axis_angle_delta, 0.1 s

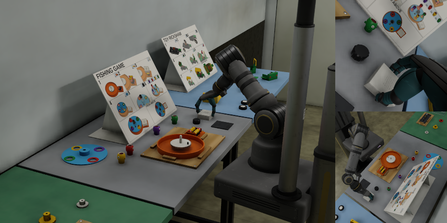R 480 -289 20, 0 -1 -100, 99 16 0, 49, tips 13 8 105, 20 70 105, 5 70 105. Base. Camera -455 1361 761, 53 -77 -36, -82 -57 0

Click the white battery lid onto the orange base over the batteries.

position: 0.0 0.2 1.4; gripper: 3.4; thumb: 0.2 2.7 -0.5; index: -0.1 -1.6 -0.2; middle: 0.0 -1.5 -0.3
